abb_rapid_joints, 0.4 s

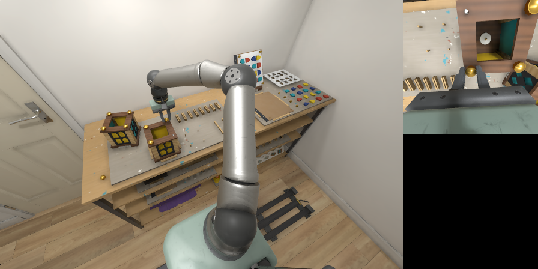R joints 36 51 64 89 -48 71 -144, 605 30 175, 0 -1 -100, 0 100 -1, 24. Torso joints 579. Base. Camera 2 116 726, 58 -29 -76, -44 -90 0
MoveAbsJ [35.8,51.0,63.6,89.1,-47.9,70.6,-144.0], vmax, fine, tool0;
g_MoveTo 24.0;
Set_torso [578.8];
Set_base [0.0,0.0,0.0];

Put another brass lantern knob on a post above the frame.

MoveAbsJ [35.6,51.4,63.2,89.3,-48.2,70.0,-143.8], vmax, fine, tool0;
g_MoveTo 16.0;
Set_base [0.0,-0.3,0.0];
